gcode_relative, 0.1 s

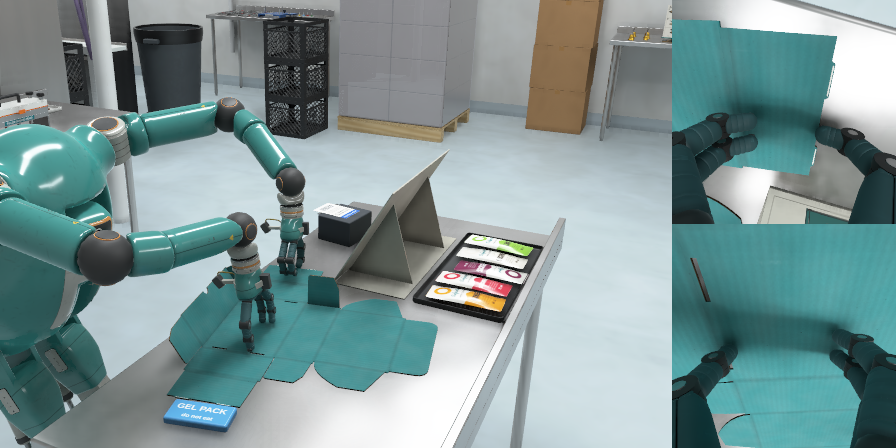R 553 -55 20, 14 2 -99, -1 100 2, 96, tips 0 -57 145, 12 56 146, -12 56 147. L 541 258 11, 7 -12 -99, 2 99 -12, 53, tips 0 38 132, 12 -32 131, -12 -32 131. Base. Camera 1009 -1302 797, -21 90 -37, 97 23 1

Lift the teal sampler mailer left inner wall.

T1 G91 G1 X0.0 Y0.0 Z0.0 A0.0 B0.0 C0.0 S98.8
T2 G91 G1 X0.3 Y-2.2 Z8.1 A-1.0 B-0.1 C-0.2 S38.0
